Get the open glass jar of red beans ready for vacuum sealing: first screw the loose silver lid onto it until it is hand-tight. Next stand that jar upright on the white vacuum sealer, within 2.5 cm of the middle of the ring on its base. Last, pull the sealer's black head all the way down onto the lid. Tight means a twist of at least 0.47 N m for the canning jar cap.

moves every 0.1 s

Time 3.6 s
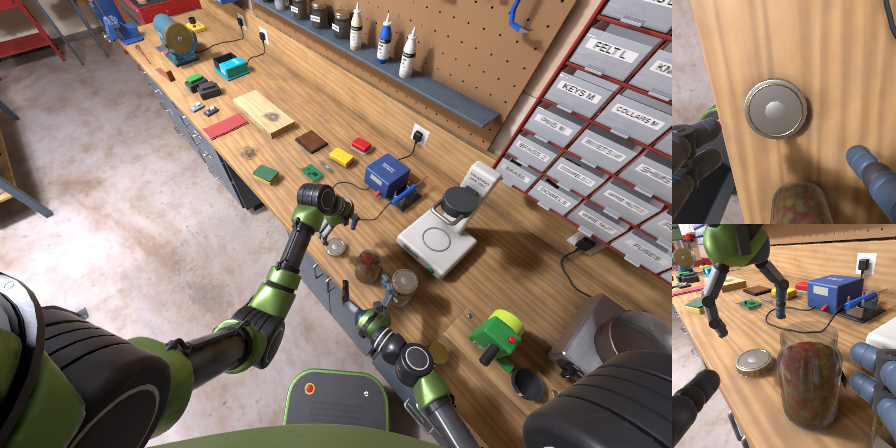C557 R524683320490521597599500510092t500445645i512554646m488554646e581643194 L505692366499600500587501548089t500554646i512448647m488448647e461652278

hold
R499499498 L499499498
R499498498
L499499498
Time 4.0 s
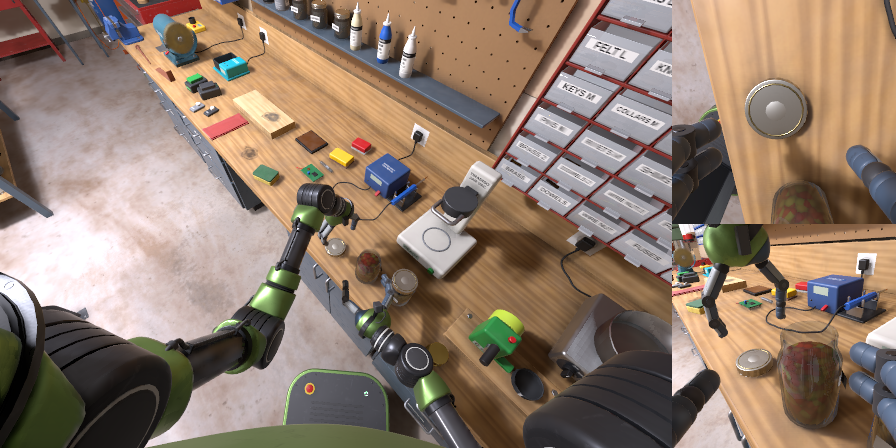C557 R523683320490521597599500510092t500445645i512554646m488554646e581643194 L505692366499600500588501548089t500554646i512448647m488448647e460652278

hold
R499499499
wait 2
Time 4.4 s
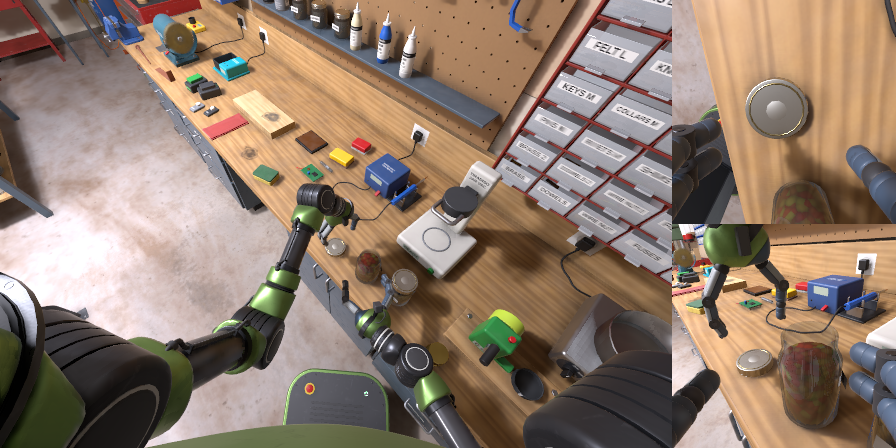C557 R523683320490521597599500510092t500445645i512554646m488554646e581643194 L505691366499600500588501548089t500554646i512448647m488448647e460652278

R500503503501501500500 L499503499500501500500
R501508507502503500500 L498508499500502500500
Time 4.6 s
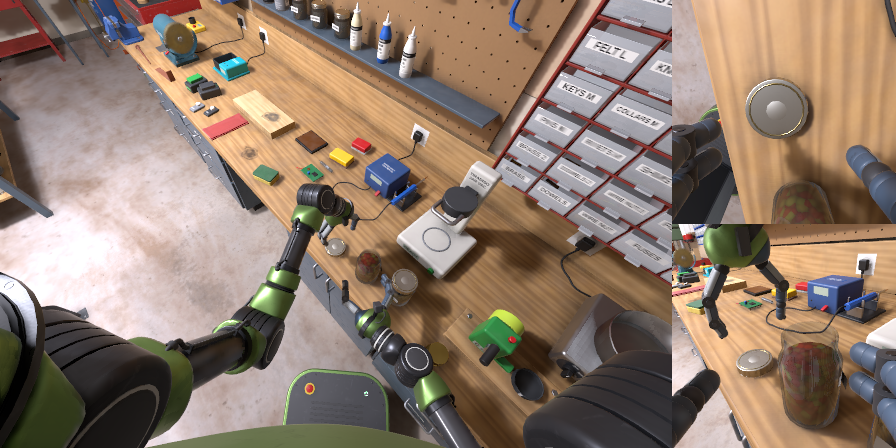C557 R523683320490521597600500510092t500445645i512554646m488554646e581643194 L505692366499600500588501548089t500554646i512448647m488448647e460652278

R502517514503506500500 L496517499499503500500
R503525521504509500500 L494524499499505501500
